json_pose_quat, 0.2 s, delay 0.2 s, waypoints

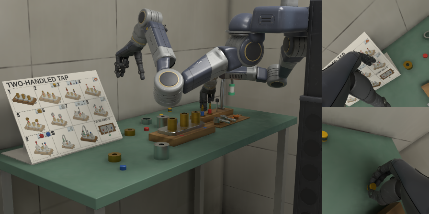R 595 -286 23, 0 0 -100, 71 -70 0, 12, tips 15 32 125, 24 60 125, 6 59 125, -10 40 66, -21 39 59. L 488 336 266, 0 0 -100, -100 0 0, 96, tips 15 12 123, 24 -105 124, 6 -106 125, -10 -40 66, -21 -39 60. Base. Camera -679 1492 487, 65 -73 -20, -75 -66 0
{"right": {"position": [0.595, -0.286, 0.023], "rotation": [0.002, 0.922, 0.388, -0.001], "gripper": 0.012, "thumb": [0.015, 0.032, 0.125], "index": [0.024, 0.060, 0.125], "middle": [0.006, 0.059, 0.125], "ring": [-0.010, 0.040, 0.066], "little": [-0.021, 0.039, 0.059]}, "left": {"position": [0.488, 0.336, 0.266], "rotation": [0.001, 0.707, -0.707, 0.000], "gripper": 0.096, "thumb": [0.015, 0.012, 0.123], "index": [0.024, -0.105, 0.124], "middle": [0.006, -0.106, 0.125], "ring": [-0.010, -0.040, 0.066], "little": [-0.021, -0.039, 0.060]}, "base": [0.000, 0.000, 0.000]}

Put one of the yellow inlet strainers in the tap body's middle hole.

{"right": {"position": [0.582, -0.256, 0.063], "rotation": [0.001, 0.898, 0.440, -0.001], "gripper": 0.000, "thumb": [0.016, 0.042, 0.122], "index": [0.022, 0.056, 0.124], "middle": [0.006, 0.054, 0.123], "ring": [-0.010, 0.040, 0.061], "little": [-0.020, 0.040, 0.056]}, "left": {"index": [0.023, -0.106, 0.124]}}
